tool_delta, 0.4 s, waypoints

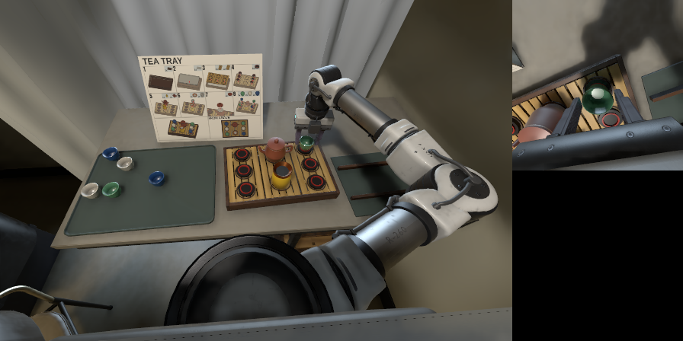R 177 522 496, 0 100 1, 100 0 -5, 57. Base. Camera 605, 0 82 58, 100 0 0

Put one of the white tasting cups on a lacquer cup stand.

R494465441500500497503 B500500500
